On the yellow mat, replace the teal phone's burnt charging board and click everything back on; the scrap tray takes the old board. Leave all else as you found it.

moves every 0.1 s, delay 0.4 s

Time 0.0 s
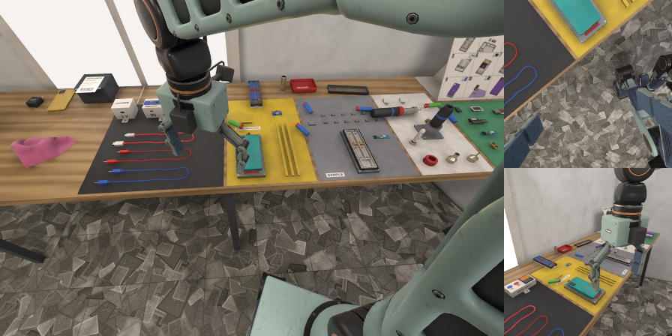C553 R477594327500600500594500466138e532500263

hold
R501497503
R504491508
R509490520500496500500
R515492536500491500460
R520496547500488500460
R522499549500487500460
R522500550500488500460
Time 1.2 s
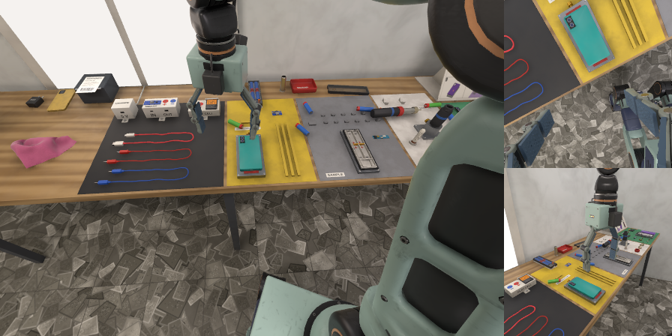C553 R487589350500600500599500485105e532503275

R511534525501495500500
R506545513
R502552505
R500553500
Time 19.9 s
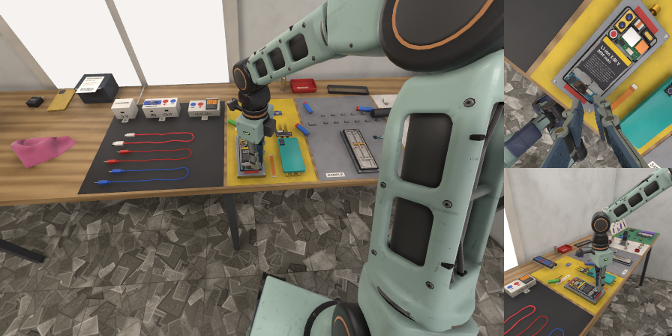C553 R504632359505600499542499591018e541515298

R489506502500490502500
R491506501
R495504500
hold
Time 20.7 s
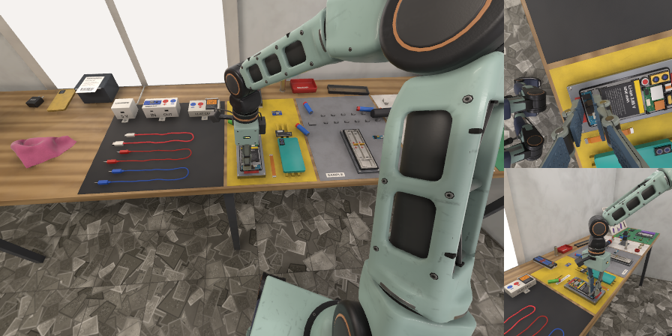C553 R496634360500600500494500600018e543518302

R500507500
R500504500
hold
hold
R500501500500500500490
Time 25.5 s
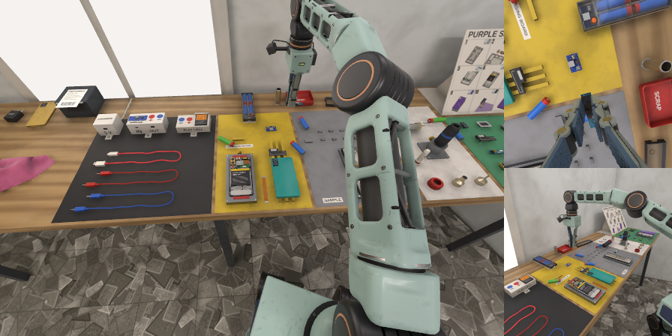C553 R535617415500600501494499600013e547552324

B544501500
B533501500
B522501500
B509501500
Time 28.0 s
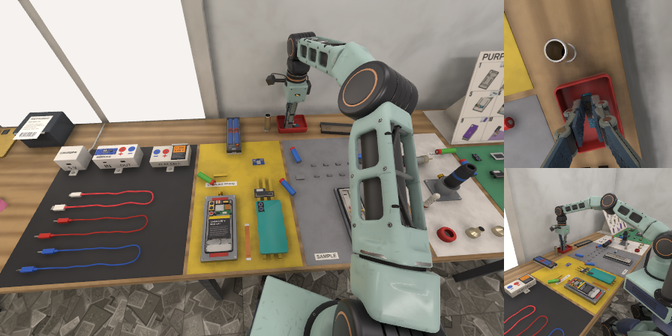C553 R536641414500600501494499600013e552557329

R500489500
R501476500
R502462498
R507458491
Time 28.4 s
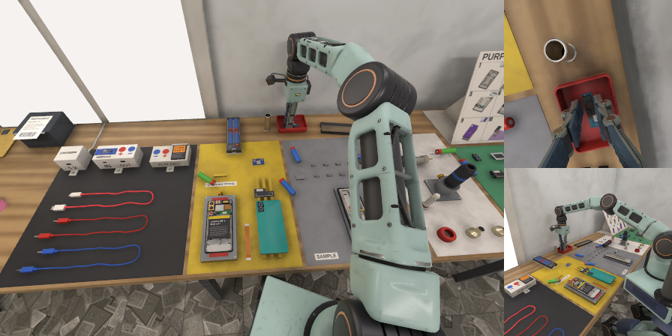C553 R536641414500600500494500600020e552556329

R514462483
R521471474
R526480466
R530489462499500499500
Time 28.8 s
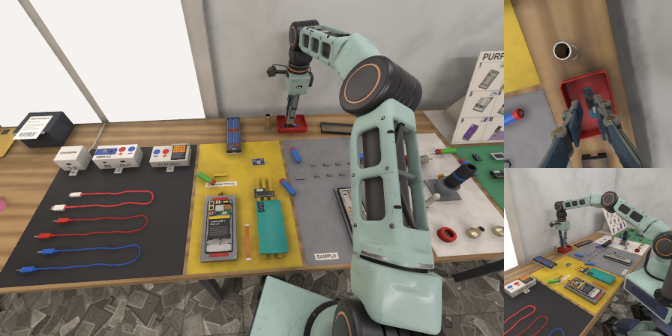C553 R536632414500600501494499600020e552553327

R531495460
R531499460e522472466
R531499460e519476466
R531500460e514478466
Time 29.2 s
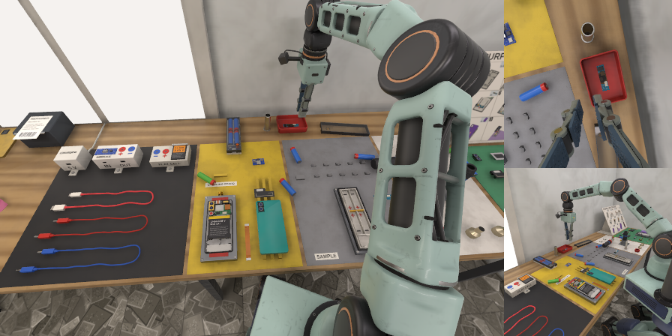C553 R545618403500600501494499600020e560536316

R532500459499500499500
R532499460
R531499459
R531500459
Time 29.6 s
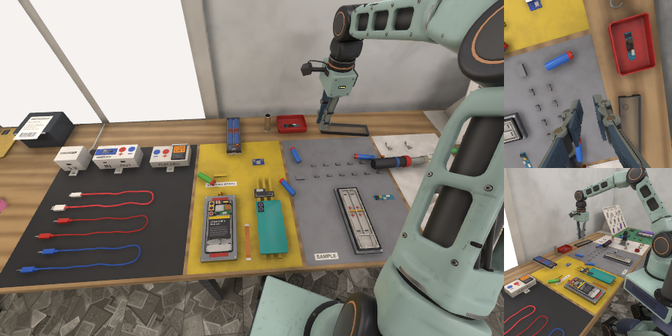C553 R559617385501600501494499600020e568523301

R531500460499500499500
R532501460
R532502459
R531507461
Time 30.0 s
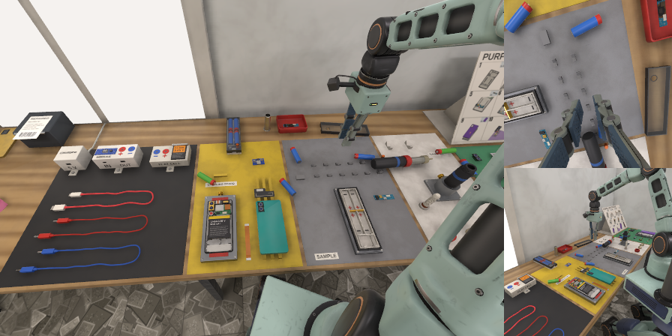C553 R573617367502600501494499600020e571513285

R528514465500500499500
R522522472
R515530481
R508532490
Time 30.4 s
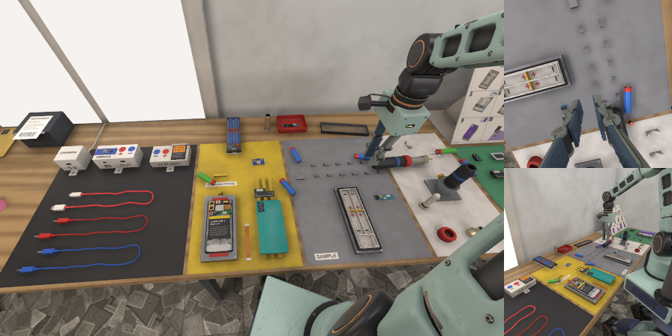C553 R587618349503600501494499600020e570507272

R503526496
R499514499
R499505500
R500501500
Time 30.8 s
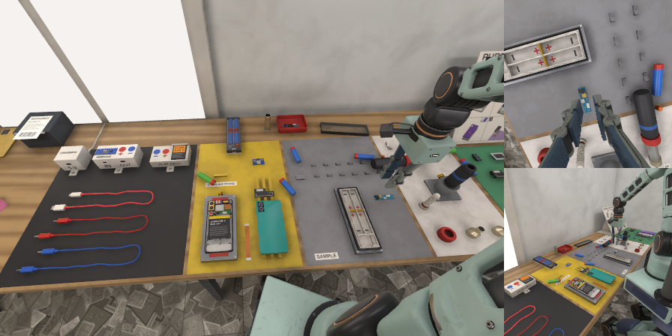C553 R597627336504600501494499600020e572507268

hold
hold
R501504499
R502509499
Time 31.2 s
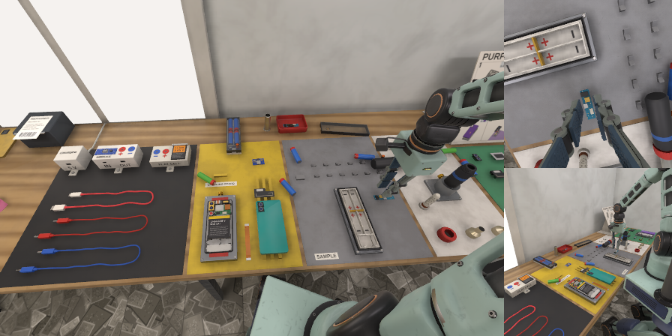C553 R597635335504600501494500600020e576509270

R502515498499501500500
R502517498
R502514499
R501509499
hold
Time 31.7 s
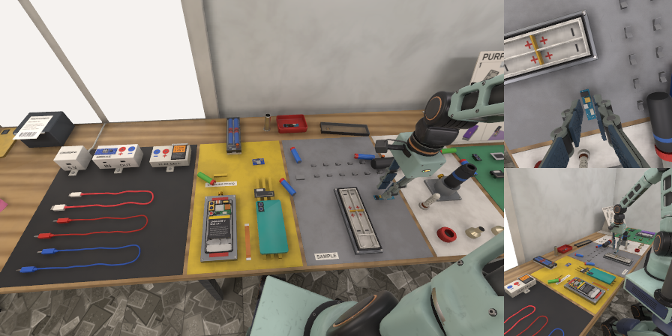C553 R598637335504600500494500600020e578510272

R500502500
hold
hold
R500501500
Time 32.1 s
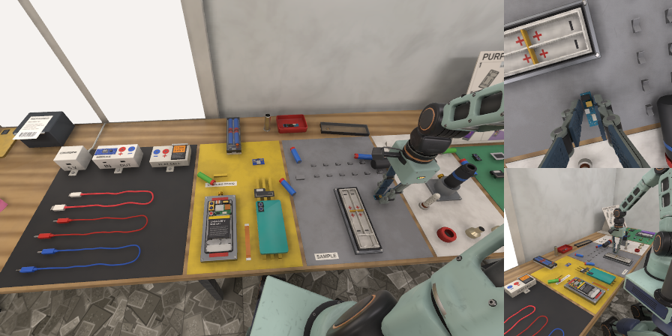C553 R599642335504600500495500600020e579512274

R500500500500500500490
R500499500500500500489
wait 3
R500500500500500500495
hold
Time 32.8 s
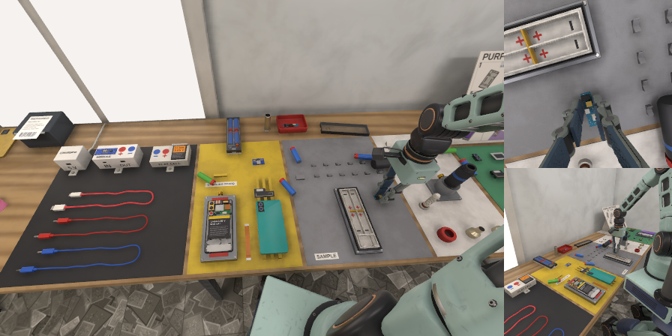C553 R599642334504600500495500600015e579512274

hold
Re507502496
Re515505492
Re519507490
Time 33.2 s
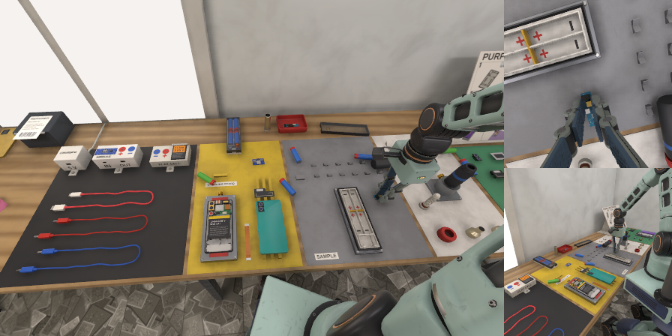C553 R599642334504600500495500600013e579512274

Re520508489
R500500501e521509489
Re522511488
Re523513488
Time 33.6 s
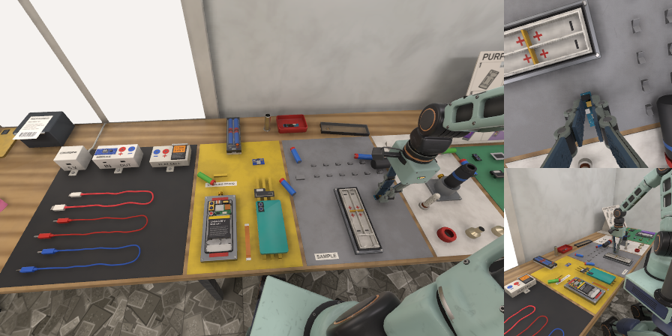C553 R599642334504600500495501600013e582513272

Re524514487
Re524516487
R499500500e525519487
Re526521487
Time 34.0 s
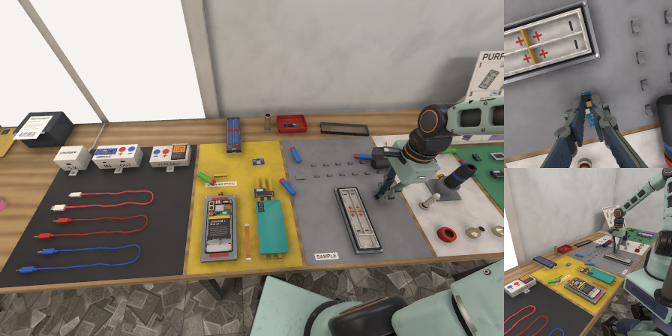C553 R599642334504600500495501600013e591517267

R500500501501500501500e526523488
R500500501e526527488
R500500501500500500500e526530490
Re525532491
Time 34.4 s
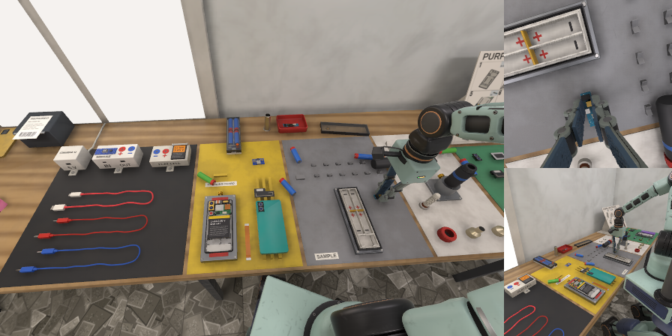C553 R599642334504600500495501600013e602524262

R500500500e523534492
R500494500e514523493
R500486500e503504494
R498472499e495489493
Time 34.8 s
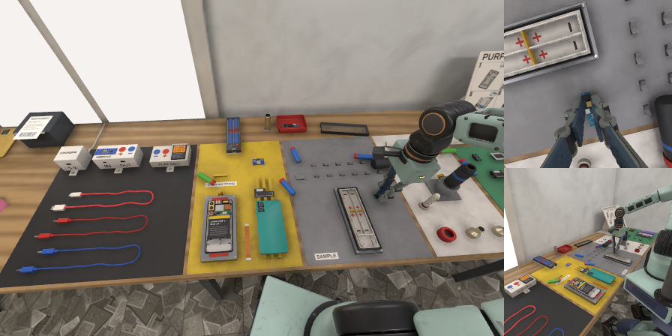C553 R599642334504600500495500600013e613536256

R495460498e490481491
R485458495500500500500e488479491
R474462492e487479492
R463473488e487481495
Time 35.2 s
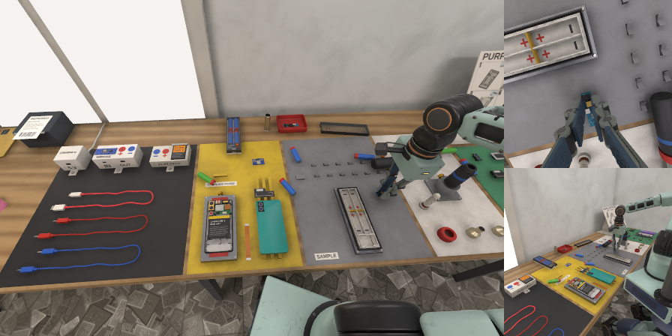C553 R599637334504600500495500600013e619545253

R455483485e487483498
R451492484e487485502
R449498484e488487505
R449501484
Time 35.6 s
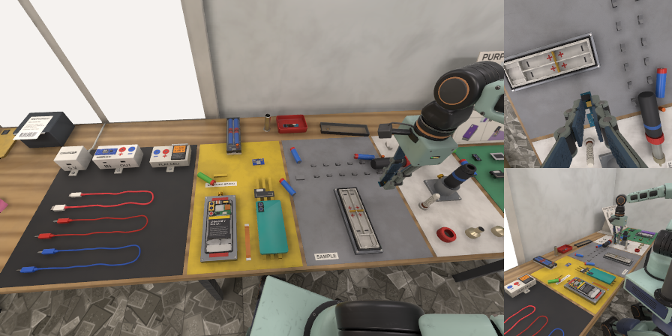C553 R590620332504600501495499600013e614536249

R449501483
R449500483
R448500483
R448500484
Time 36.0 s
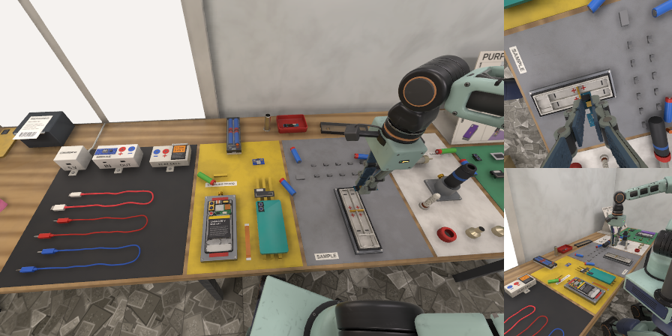C553 R569617325505600500495500600013e608528249

R449500484500499501500
R449500484
R449501483
R449500483499500502500
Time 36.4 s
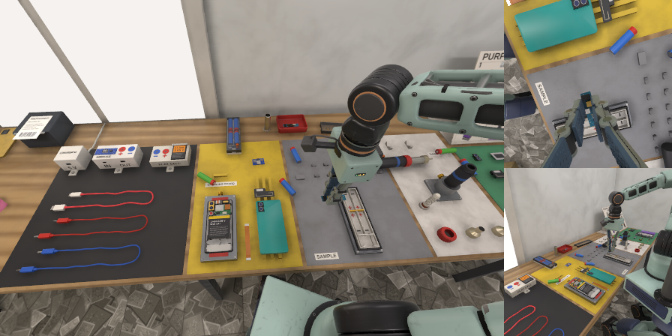C553 R546617318505600501495500600013e601521254

R449500484
R449500485
R448500484
R448501484
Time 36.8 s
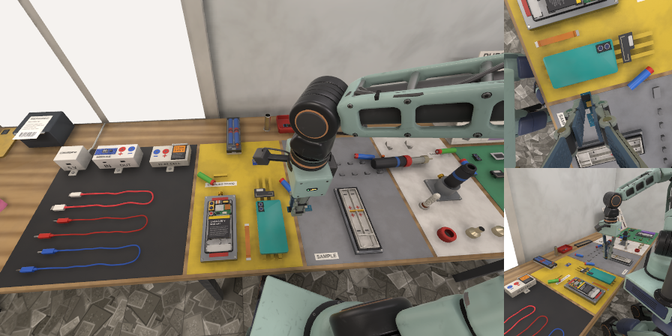C553 R524617310505600501494499600013e589514263

R449503484
R455506487500499501500
R464510489
R468513491e467498508
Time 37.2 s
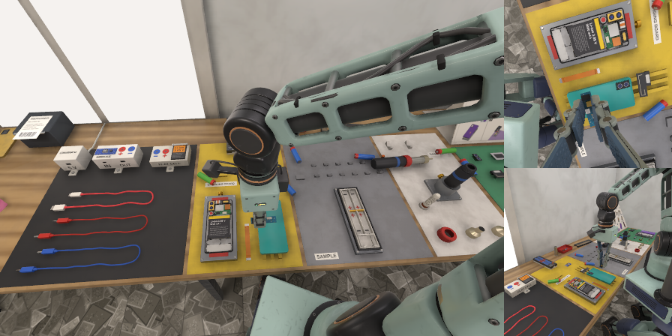C553 R501617303505600501494499600013e571507269

R474520493e475505522
R480529495
R489530496
R495525498
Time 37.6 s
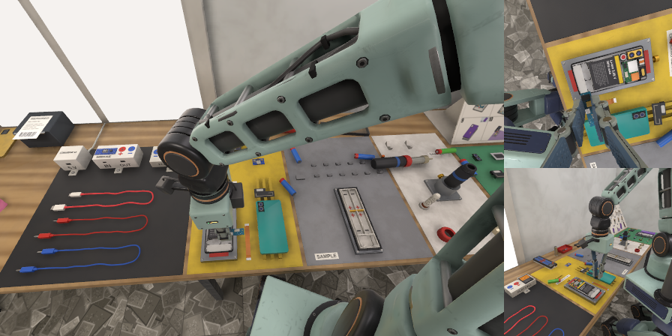C553 R482621297504600501493499600013e547502271

R499515500500500500500
R500506500
hold
hold
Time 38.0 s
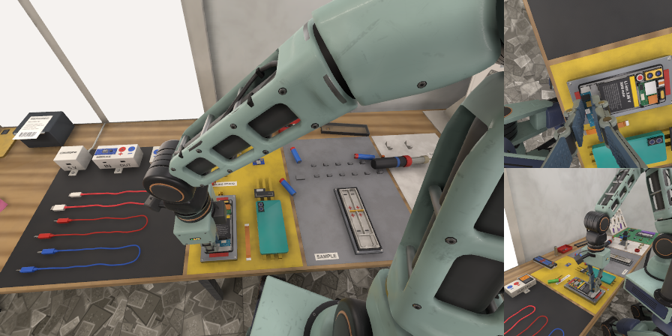C553 R476632296504600501493499600013e540505281

hold
R500503500
R500506499
R500506499
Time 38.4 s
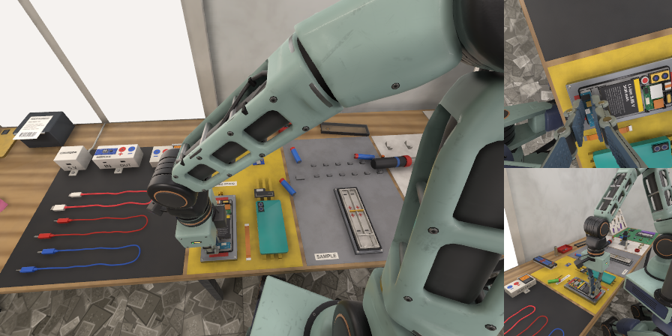C553 R476635296504600501493499600013e538507284

R501505500
R500505500
R500506499
R500507499
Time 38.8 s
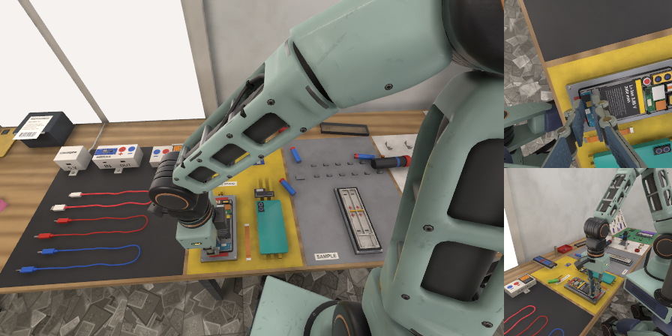C553 R476637295504600501493499600013e537507285

R500507499
hold
hold
R500504500
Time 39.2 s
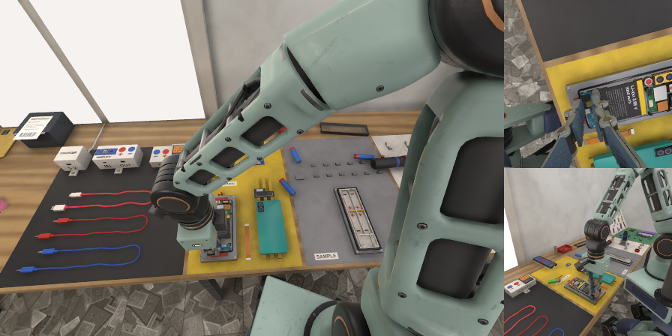C553 R476638296504600502493499600013e536508286

R500502500
R500501499
hold
hold
R500501499499500500510
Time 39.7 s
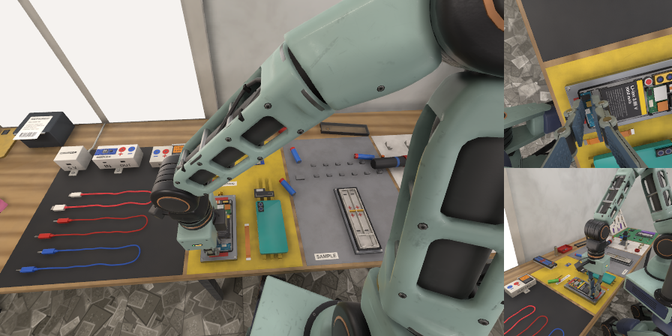C553 R476638296504600501493499600013e536508286

R500501499499500500507
hold
R500501501500500500500
R500498501
R500492501
R503489501500502500500
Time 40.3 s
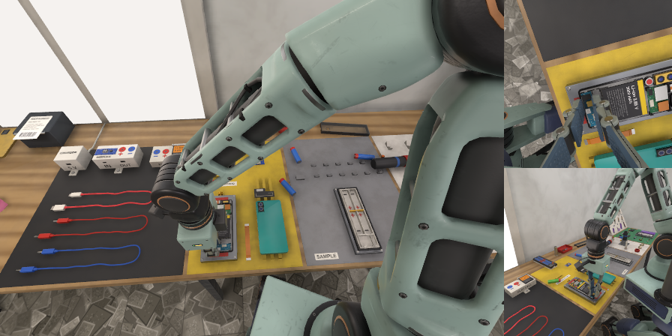C553 R476638295504600501493499600020e536508286

R509490502500504500500
R511493503500511500500
R511496504500522501500
R509498503500528501497
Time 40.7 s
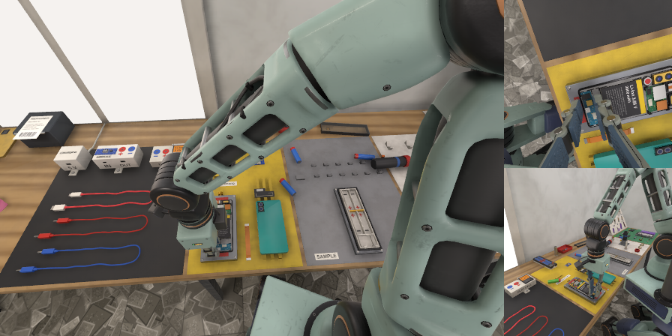C553 R476635296504600501494499600020e538506283

R509499503500530501500
R511500504500531500500
R513500504500530500500
R513500504500531501500
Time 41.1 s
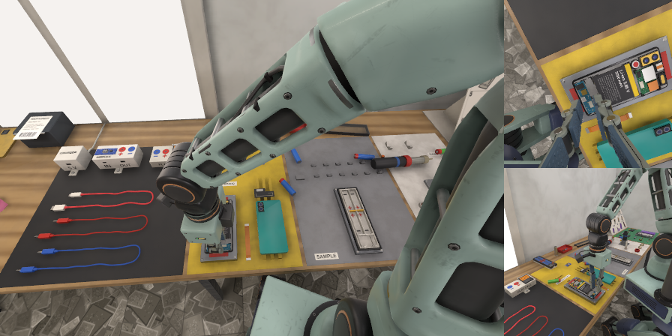C553 R480633297503600501512499599020e540504277

R513500504501531501500
R513500504501530500500
R512500504500530500500
R511501503500530500500
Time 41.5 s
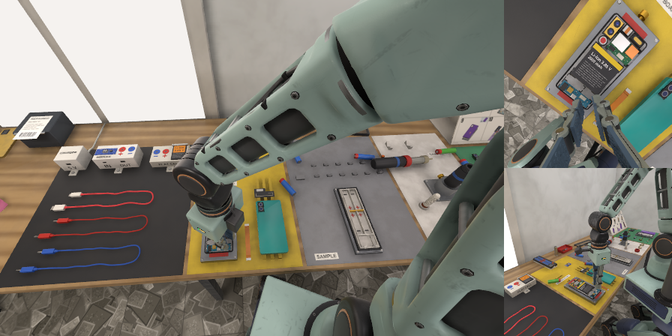C553 R486633298502600499560500580017e539501268

R510501503501530500500
R510502503501526500500
R512503503501520500500
R510506503501513500500
